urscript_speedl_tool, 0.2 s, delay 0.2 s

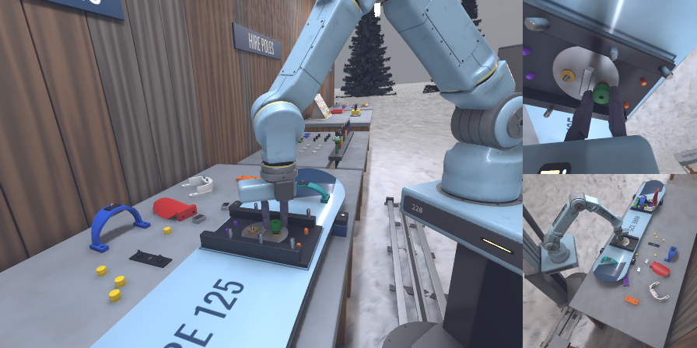R 22 242 463, -1 100 1, 99 1 17, 23. Base. Camera 325, -2 30 95, 100 7 0

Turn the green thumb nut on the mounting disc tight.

speedl(in_tool([-0.020, -0.006, 0.006, -0.01, 0.01, 2.22]), a=5)
rq_move(255)
set_base([0.000, 0.000, 0.00])
